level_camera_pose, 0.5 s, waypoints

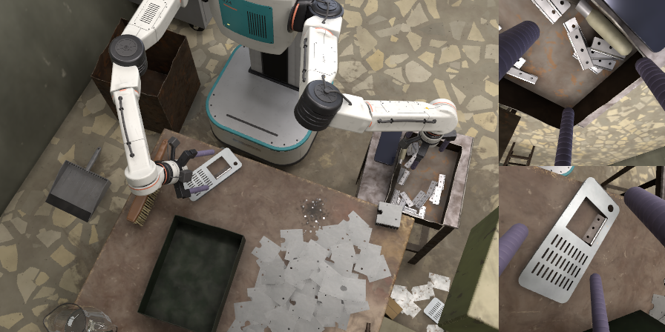R -253 1532 615, 52 75 41, 59 -66 46, 116. L 458 1656 705, 0 100 0, -52 0 85, 116. Camera 2361, -6 93 37, 100 7 0
R437883404552575541559434546116 L614914426500600500448500585116

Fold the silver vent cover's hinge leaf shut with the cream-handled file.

L617923430500600500448500585116
